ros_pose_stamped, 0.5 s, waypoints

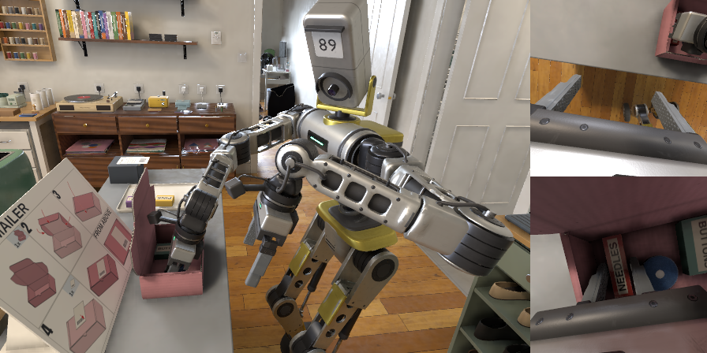R 549 124 24, 40 -8 -91, -20 -98 0, 35. L 406 318 188, 33 -9 -94, -26 -96 0, 110. Base. Camera 569 800 574, -33 -86 -40, -94 34 4
right_pose: {position: {x: 0.5491, y: 0.1240, z: 0.0240}, orientation: {x: 0.973, y: -0.096, z: 0.207, w: 0.021}}
right_gripper: {position: 0.0345}
left_pose: {position: {x: 0.4059, y: 0.3182, z: 0.1883}, orientation: {x: 0.976, y: -0.131, z: 0.171, w: 0.021}}
left_gripper: {position: 0.1100}
base: {forward: 0.0000, left: 0.0000, turn_left: 0.000}

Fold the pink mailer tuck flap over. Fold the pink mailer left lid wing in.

right_pose: {position: {x: 0.5475, y: 0.1243, z: 0.0689}, orientation: {x: 0.974, y: -0.091, z: 0.207, w: 0.020}}
right_gripper: {position: 0.0375}
left_pose: {position: {x: 0.4295, y: 0.2988, z: 0.1942}, orientation: {x: 0.955, y: -0.235, z: 0.178, w: 0.023}}
left_gripper: {position: 0.0830}
